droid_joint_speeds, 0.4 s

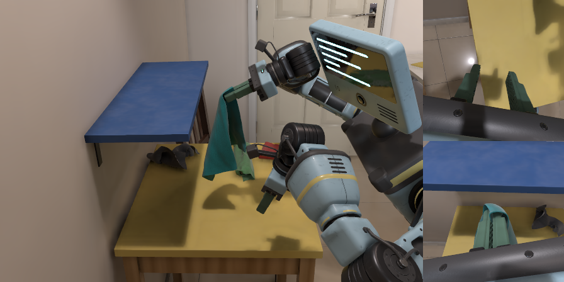R joints 157 14 -69 97 -126 102 -123, 594 -25 341, 90 0 -43, 11 -97 22, 2. L joints 141 50 -68 120 96 -93 52, 509 175 142, 35 -24 -91, -36 -93 10, 40. Torso joints 177. Base. Camera 563 1013 715, 7 -90 -44, -100 -6 -5

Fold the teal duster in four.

[0.00, 0.00, 0.00, 0.00, 0.00, 0.00, 0.00, 0.97, -0.22, 0.14, 0.12, 0.22, -0.19, 0.42, -0.46, 0.63, 0.000, 0.000, 0.000, 0.000]
